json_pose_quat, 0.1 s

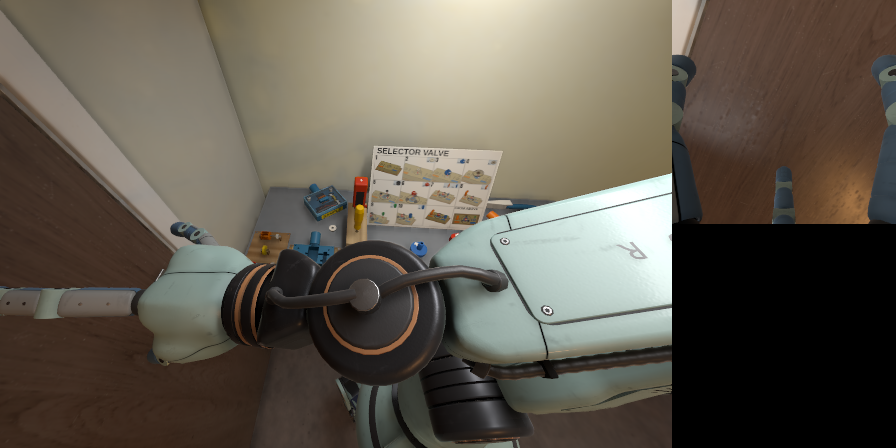R 214 322 470, 58 76 -29, -79 61 3, 142, tips 0 -82 147, 71 41 147, -71 41 147. Base. Camera 40 176 690, 56 -28 -78, -45 -89 0
{"arm": {"position": [0.214, 0.322, 0.470], "rotation": [0.530, -0.346, 0.725, 0.273], "gripper": 0.142, "thumb": [0.000, -0.082, 0.147], "index": [0.071, 0.041, 0.147], "middle": [-0.071, 0.041, 0.147]}, "base": [0.000, 0.000, 0.000]}

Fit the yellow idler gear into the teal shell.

{"arm": {"position": [0.226, 0.318, 0.461], "rotation": [0.520, -0.320, 0.745, 0.268], "gripper": 0.124, "thumb": [0.000, -0.070, 0.147], "index": [0.061, 0.035, 0.147], "middle": [-0.061, 0.035, 0.147]}}
